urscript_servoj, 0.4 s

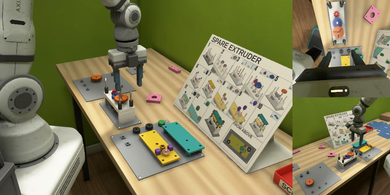R joints 36 9 133 -1 38 -72, 345 -213 151, 0 -1 -100, 59 -81 1, 65. Torso joints 489. Base. Camera -485 -404 568, 87 14 -48, 16 -99 0
servoj([0.6357, 0.1540, 2.3279, -0.0150, 0.6558, -1.2520])
rq_move(105)
set_torso([0.489])
set_base([0.000, 0.000, 0.0000])

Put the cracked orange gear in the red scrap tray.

servoj([0.4837, 0.2789, 2.3132, -0.0049, 0.5450, -1.1079])
